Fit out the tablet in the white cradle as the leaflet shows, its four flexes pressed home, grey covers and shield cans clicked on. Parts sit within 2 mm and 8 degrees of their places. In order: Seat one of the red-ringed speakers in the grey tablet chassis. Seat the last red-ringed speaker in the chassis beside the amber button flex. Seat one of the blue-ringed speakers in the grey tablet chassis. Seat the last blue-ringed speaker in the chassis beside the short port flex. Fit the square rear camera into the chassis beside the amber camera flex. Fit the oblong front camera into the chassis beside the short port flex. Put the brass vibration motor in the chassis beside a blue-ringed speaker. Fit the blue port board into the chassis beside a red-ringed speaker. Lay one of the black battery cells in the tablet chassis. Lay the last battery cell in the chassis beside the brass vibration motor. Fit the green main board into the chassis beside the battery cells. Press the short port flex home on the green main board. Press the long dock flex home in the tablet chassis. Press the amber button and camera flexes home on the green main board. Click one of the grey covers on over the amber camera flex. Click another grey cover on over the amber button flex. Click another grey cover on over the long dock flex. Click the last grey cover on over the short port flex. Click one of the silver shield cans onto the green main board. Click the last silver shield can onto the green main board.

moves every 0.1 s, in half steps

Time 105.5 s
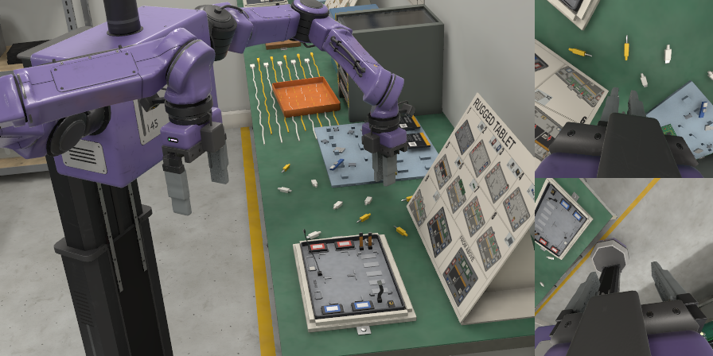C528 R464643504500600501451501413094e385592476 L550706625500600500447501585020e512631698

L541504665502554501500
L540510647500548500500
L533518622500540500500
L523524584500528500500
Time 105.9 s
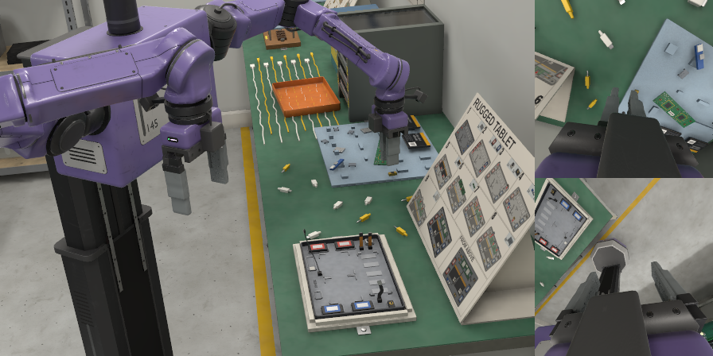C528 R464642504500600501451501413094e385592476 L556707648500600500470500595020e502624707

L515528552500518500500
L509522525
L504514512
hold
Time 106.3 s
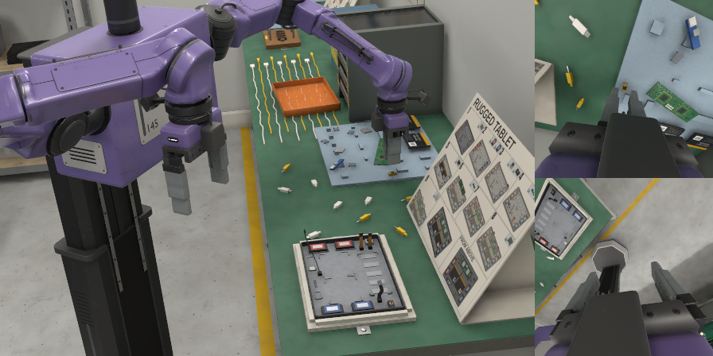C528 R464643504500600501451501413094e385592476 L558711657500600499480500598020e501623708

hold
hold
hold
hold
L500516500500500500497
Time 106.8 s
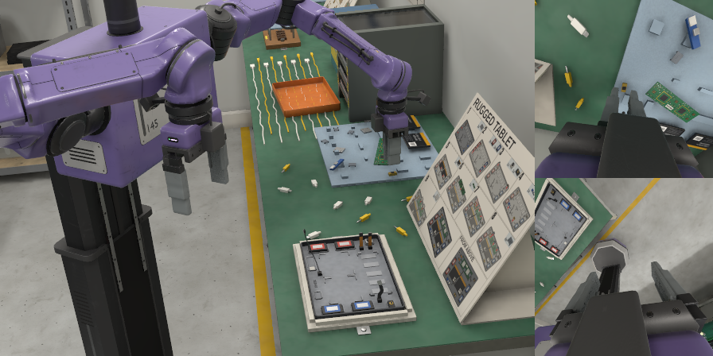C528 R464642504500600501451501413094e385592476 L558711657500600500480500598019e500623708

L500530500
L499542502
L501542503
L499534502
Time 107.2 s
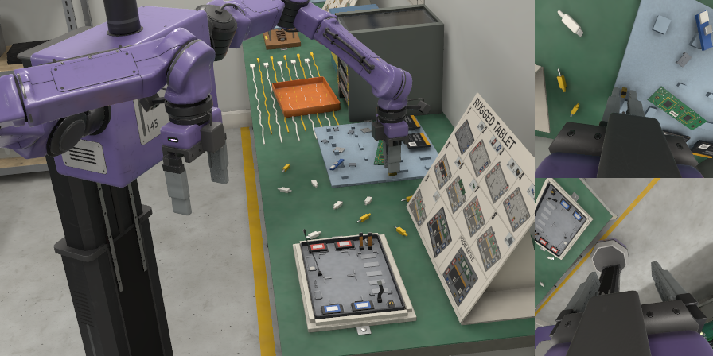C528 R464642504500600501451500413094e385592476 L559718657500600500480500598017e502625707

L500526500
L500516500
hold
hold
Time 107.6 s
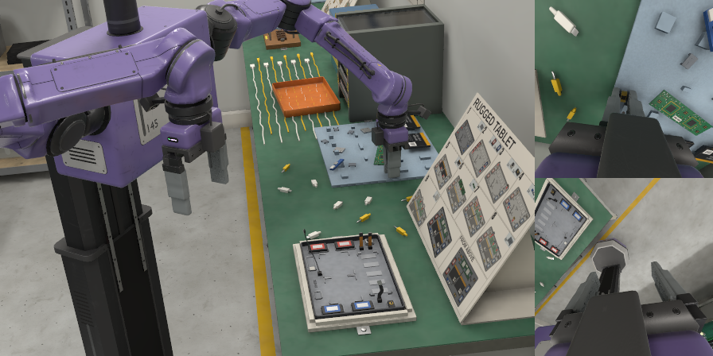C528 R464642504500600501451501413094e385592476 L558720657500600500480500598017e503626706

hold
L500500500501500498490
hold
hold
hold
